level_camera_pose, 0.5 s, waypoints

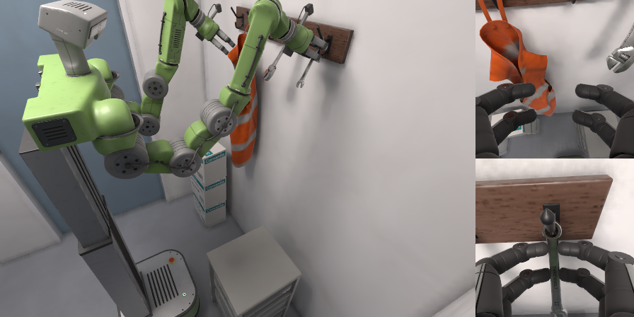R 268 198 833, 77 46 45, 50 2 -87, 9, tips 18 -14 131, 18 11 130, -18 12 130, -18 -13 131. L -36 237 1039, 66 66 36, 42 7 -90, 44, tips 18 31 130, 18 -30 130, -18 -30 130, -18 30 130. Camera 1824, 2 62 79, 100 -2 0
R567549458577546545550502413009t500500500i500500500m500500500r500500500 L491559510566566536542507410044t500500500i500500500m500500500r500500500

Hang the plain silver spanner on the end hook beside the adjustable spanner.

R567550458577546545550502413044t500483501i500520500m500519500r500482500
